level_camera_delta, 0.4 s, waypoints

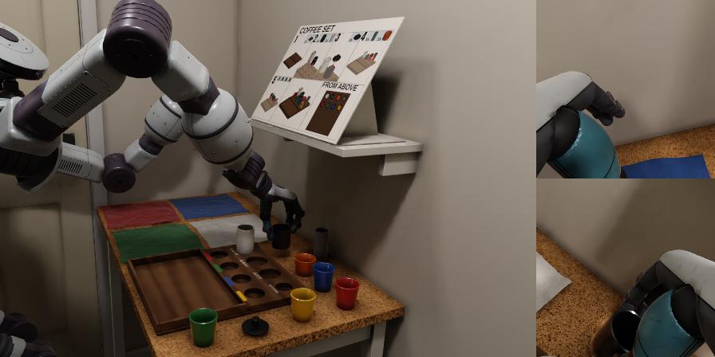R 55 482 1239, 12 99 8, 79 -14 60, 51, tips 22 20 153, 30 92 155, 6 91 155. L -148 307 1659, 0 100 0, -71 0 -71, 119, tips 21 13 152, 30 -130 154, 6 -130 154. Base. Camera 570, 1 26 97, 100 -4 0

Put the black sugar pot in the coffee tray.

R471495445500500500485t501515498i500490499m501495499 L500500500500500500500
